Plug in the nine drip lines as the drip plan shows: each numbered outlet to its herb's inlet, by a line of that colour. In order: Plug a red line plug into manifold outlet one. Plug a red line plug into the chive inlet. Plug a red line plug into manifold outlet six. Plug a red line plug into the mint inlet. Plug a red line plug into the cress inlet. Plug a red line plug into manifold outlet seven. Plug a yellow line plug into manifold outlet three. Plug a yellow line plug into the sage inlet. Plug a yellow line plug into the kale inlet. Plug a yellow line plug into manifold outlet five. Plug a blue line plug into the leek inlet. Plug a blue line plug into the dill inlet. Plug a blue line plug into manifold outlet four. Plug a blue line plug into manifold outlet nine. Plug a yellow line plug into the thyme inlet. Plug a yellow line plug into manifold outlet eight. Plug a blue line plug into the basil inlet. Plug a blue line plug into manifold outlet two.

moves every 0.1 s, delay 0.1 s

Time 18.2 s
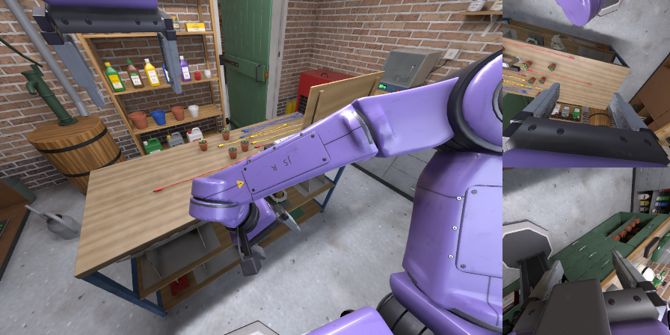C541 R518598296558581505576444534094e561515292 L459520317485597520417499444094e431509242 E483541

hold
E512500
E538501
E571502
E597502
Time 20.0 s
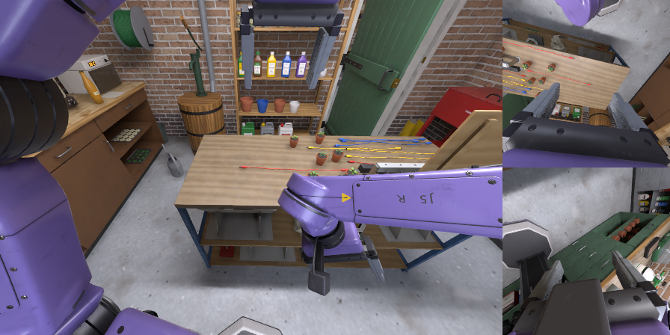C542 R551598277551581473582444488094e585515250 L513520326498597525400499497094e449509278 E515542

B501500522
B501500528
R499500501 B501500534
L499500500 B500500540
B501500546
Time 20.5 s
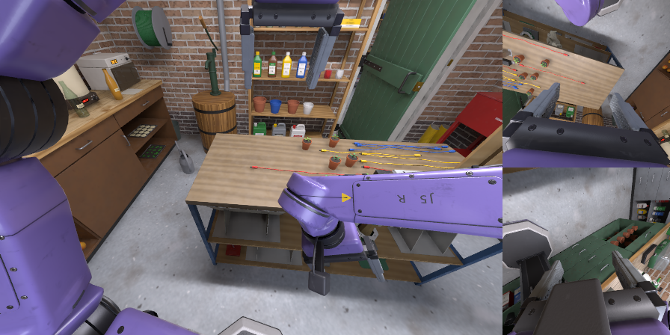C542 R551598277551581473582444488094e585515250 L513520326498597525400499497094e449509278 E515542

B501500551
B501500556
L499500501 B501500561
B501500565
B501500569
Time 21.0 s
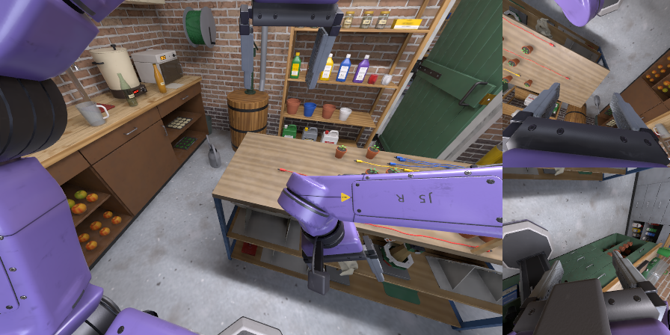C542 R551598277551581473582444488094e585515250 L512520326498597525400499497094e449509278 E515542

L499500500500499500500 B502500573
B502500577
L499500500 B502500580
B501500582
R499500500 B502500584
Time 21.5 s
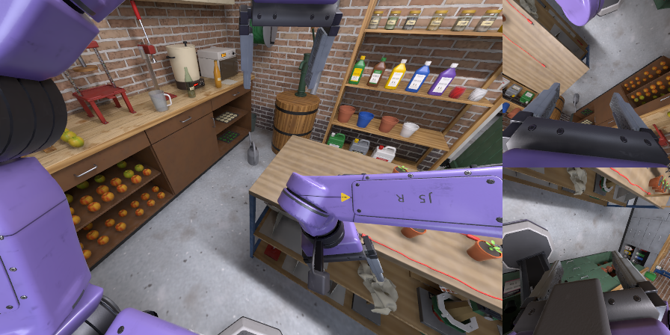C542 R551598277551581473582444488094e585515250 L512520326498597525400499496094e449509278 E515542

B502500586
B502500587
R500500500500499500500 B501500588
B502500588
B502500588
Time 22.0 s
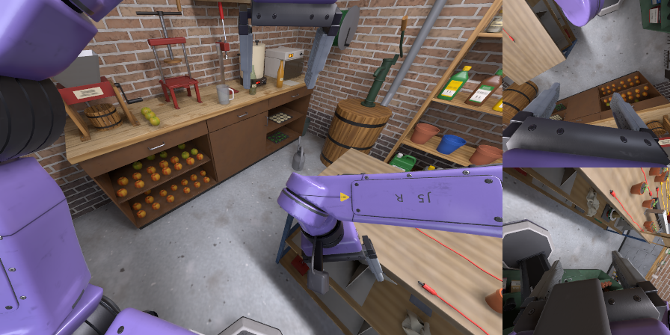C542 R551598277551581473582444488094e585515250 L512520326498597525400499496094e449509277 E515542

B502500586
B501500585
B502500583
B502500581
B502500578
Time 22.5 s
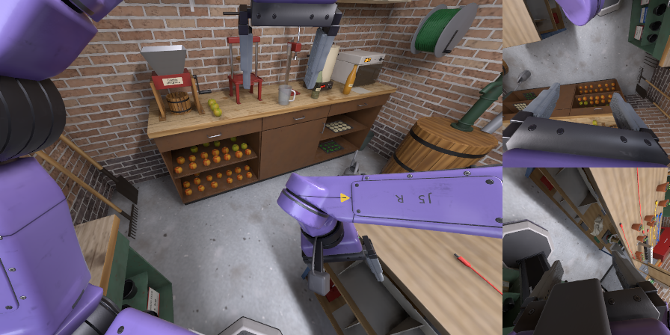C542 R551598277551581473582444488094e585515250 L512520326498597525400499496094e449509278 E515542

B501500575
B501500571
B501500567
B502500563
B502500558
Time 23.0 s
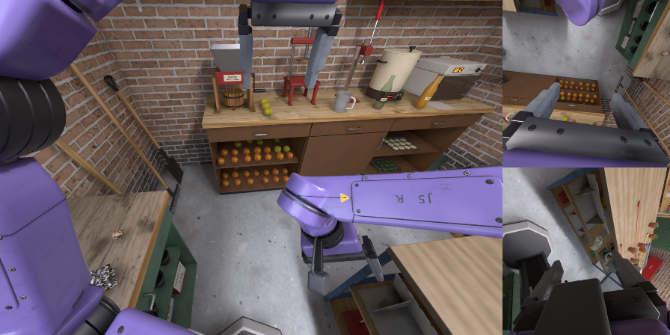C542 R551598277552581473582444488094e585515250 L512520326498597525400499496094e449509278 E515542

L501500500 B501500553
B501500547
B501500541
B501500536
R501500500 L501500500 B500500530
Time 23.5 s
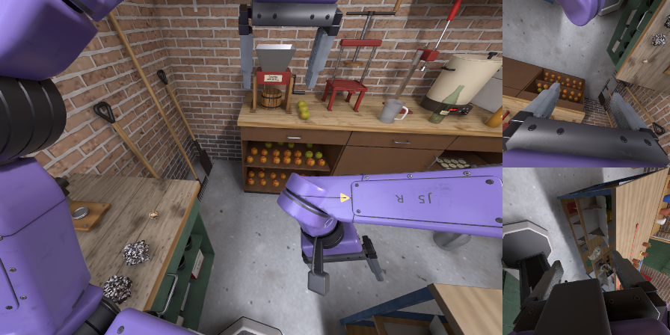C542 R551598277552581473582444488094e585515250 L512520326498597525400499496094e449509278 E515542

B500500524
R501500499500501500500 B500500517
L502500499500501500500 B501500510
B501500504
hold
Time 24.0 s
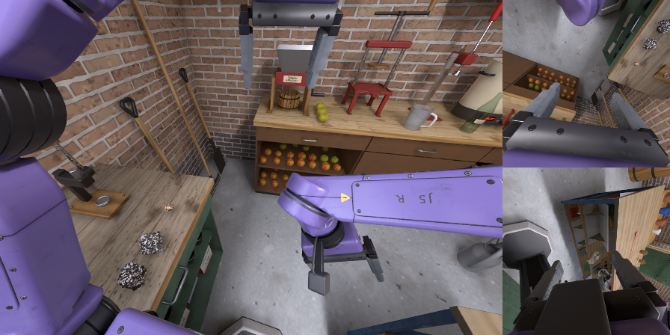C542 R552598277551581473582444488094e585515250 L512520326498597525400499496094e449509278 E515542

hold
hold
L499499500
hold
hold
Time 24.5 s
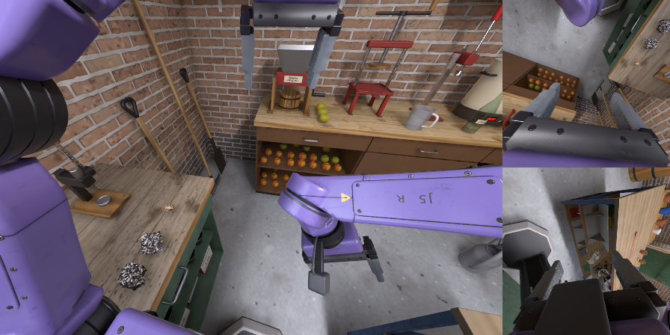C542 R551598277551581473582444488094e585515250 L513520326498597525400499497094e449509278 E515542

hold
hold
hold
B501500499
B504500497
B508500495
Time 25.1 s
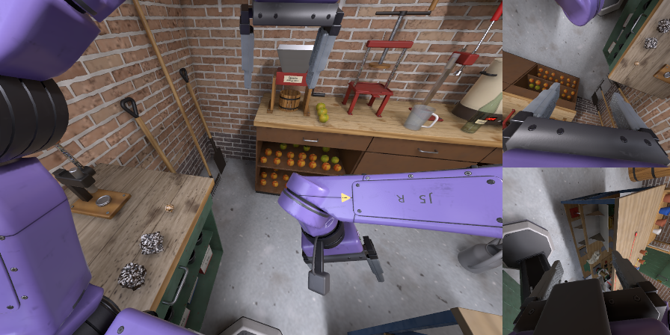C542 R551598277551581473582444488094e585515250 L512520326498597525400499497094e450509278 E515542

B512500491
B517500488
B521500485
B526500482
B530499479
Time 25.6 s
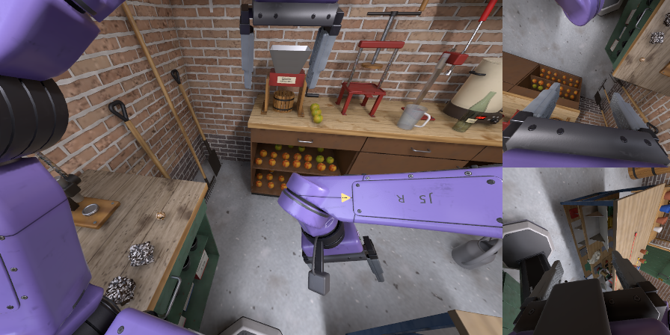C542 R552598277551581473582444488094e585515250 L512520326498597525400499497094e450509278 E515542

B534499476
B537499475
B541499472
B545499469
B548499466
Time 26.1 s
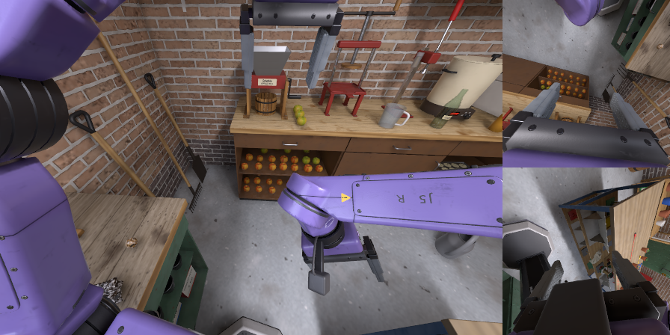C542 R552598277551581473582444488094e585515250 L512520326498597525400499497094e450509278 E515542

B551498463
L502500501 B555498460
L502500500 B558498460
B561498458
R501500500 B564497455
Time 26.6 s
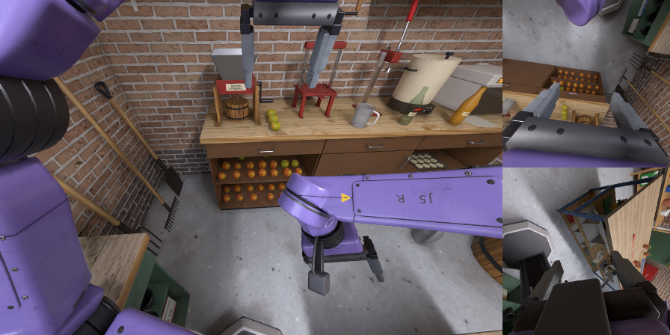C542 R552598277551581473582444488094e585515250 L513520326498597525400499497094e450509278 E515542

B566497453
B568497453
B570497452
B572497450
B573496449
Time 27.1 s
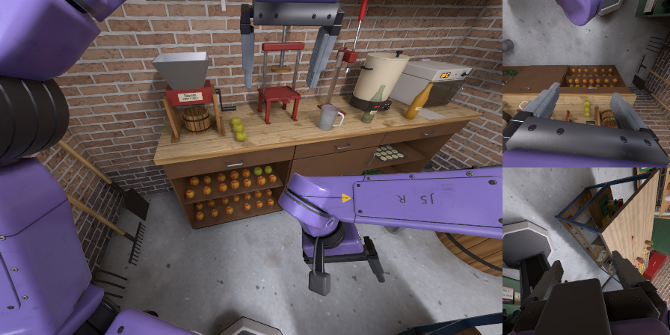C542 R552598276551581473582444488094e585515250 L513520326498597525400499497094e450509278 E515542

B575496447
L502500500 B576496448
B577496448
B577496446
B577496446
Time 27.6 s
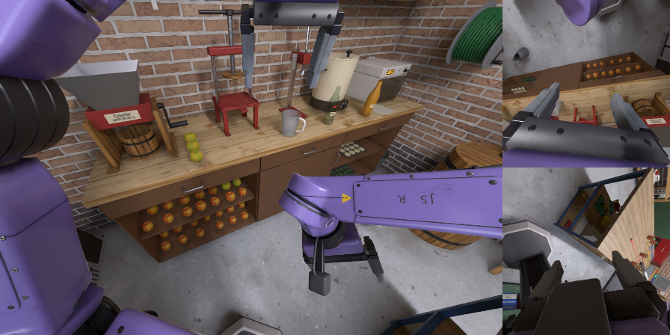C542 R552598276551581473582444488094e585515250 L513520326498597525400499497094e450509278 E515542

B577496446
B578496446
B577496446
B576496447
B575496448
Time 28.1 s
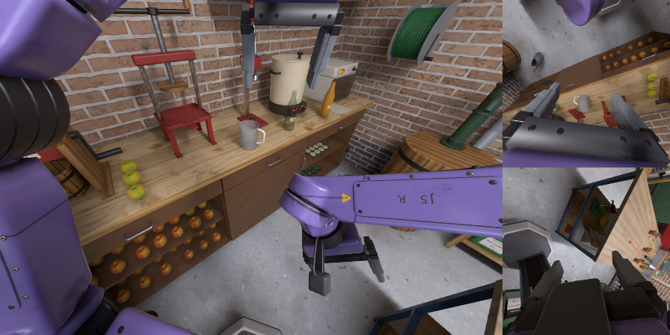C542 R552598276551581473582444488094e585515250 L513520326498597525400499497094e450509278 E515542

B575496449
B573496450
B571496451
B569496452
B568496454
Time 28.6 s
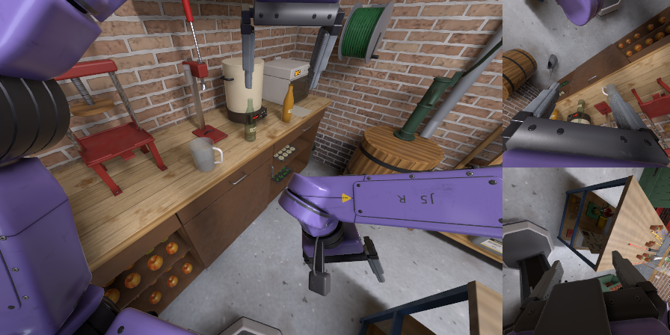C542 R552598276551581473582444488094e585515249 L513520326498597525400499497094e450509277 E515542

B565497456
B563497458
B560497460
B557497462
B554498465
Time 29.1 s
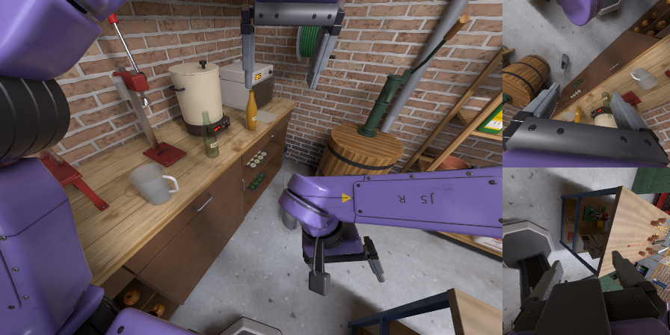C542 R552598276551581473582444488094e585515249 L513520326498597525400499497094e450509278 E515542

B551498467
B547498469
B543498472
B540499476
B536499479
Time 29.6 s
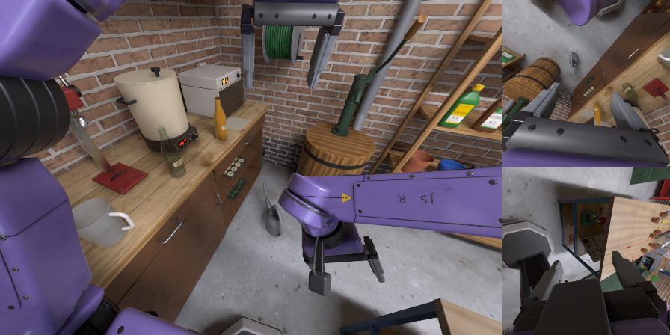C542 R552598276551581473582444488094e585515249 L513520326498597524400499497094e450509277 E515542

B532499480
B528499483
R499500499 L499499498 B525499487
B520500490
B516500492
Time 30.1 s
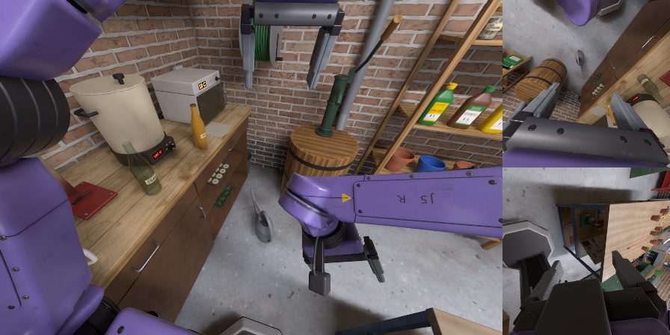C542 R552598276551581473582444488094e585515250 L513520326498597525400499497094e450509278 E515542

B511500493
B507500495
B504500497
B509500493
B522499485
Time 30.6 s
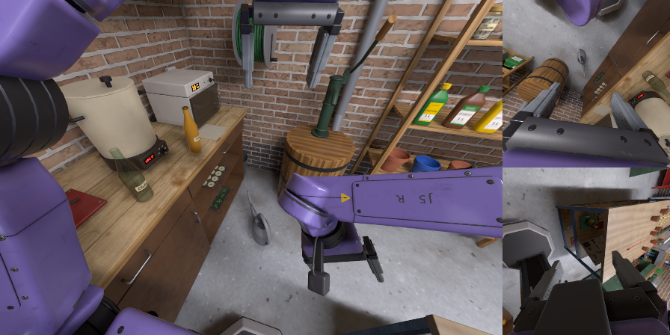C542 R551598277551581473582444488094e585515250 L513520326498597525400499497094e450509278 E515542

B538499478
B550499476
B556499473
L501502504 B555499471
R500499498 B548499475
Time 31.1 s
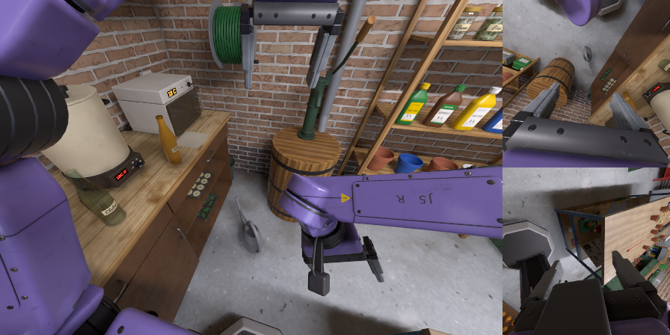C542 R551598276551581472582444488094e586515251 L513520326498597524400499497094e451509280 E515542

B536500481
B520500490
hold
L496498495
hold
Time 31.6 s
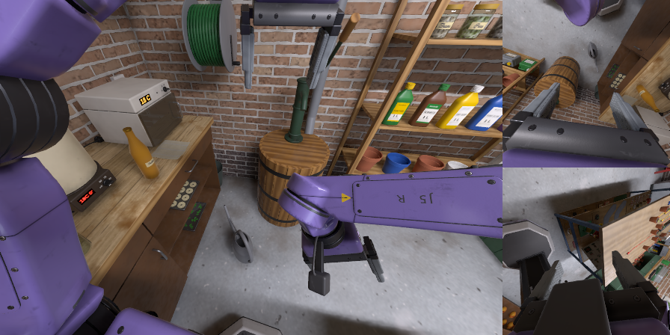C542 R551598276551581472582444488094e585515249 L513520326498597524400499497094e449509277 E515542

R500500500
hold
hold
hold
hold
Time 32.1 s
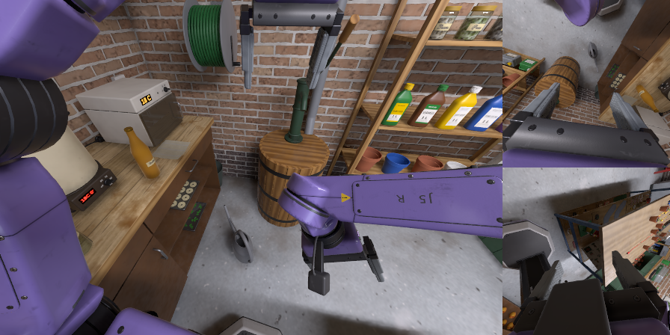C542 R551598277551581473582444488094e585515250 L512520326498597525400499497094e449509277 E515542

B501500499
B508500494
B522500485
B538499475
B550499468
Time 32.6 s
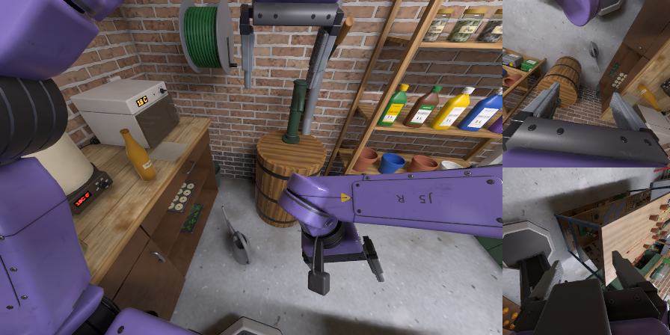C542 R552598277552581473582444487094e586515252 L513519326499597525400499497094e450509280 E515542

B556498463
R502501502 B558498461
L501499498 B554498463
B545499470
B532500478
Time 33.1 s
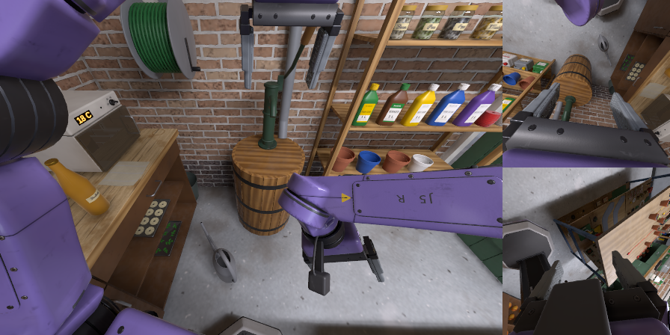C542 R552598276551581472582444488094e585515249 L512520326498597524400499497094e449509277 E515542

B517500488
R497498497 B510500489
L497498494 B516500479
B529499462
R503502504 B542498447
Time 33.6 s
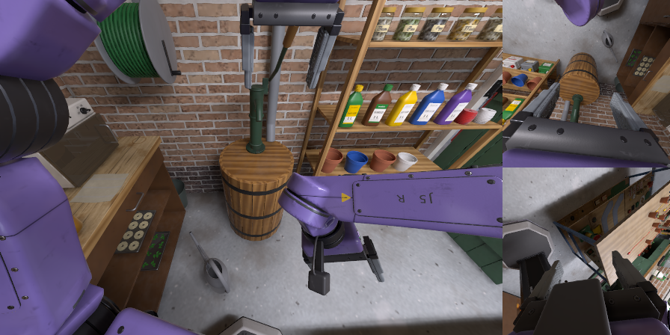C542 R552598277552581473582444487094e586515252 L513519326499597525400499497094e451509279 E515542

L507504510 B551497438
R504502504 B555497435
B553497436
B547498442
L499498495 B537498454
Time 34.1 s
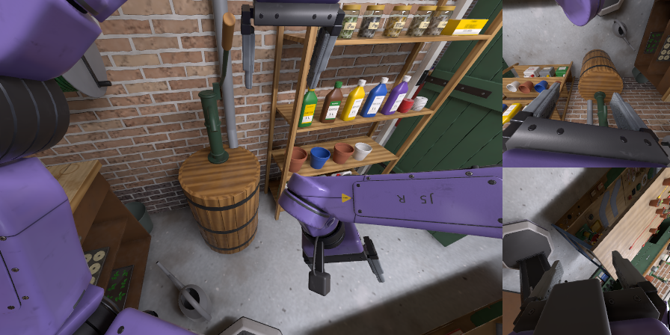C542 R552598276551581472582444488094e585515249 L513520326498597524400499497094e450509276 E515542

B524499470
hold
R497499498 L495498496
hold
R498499498
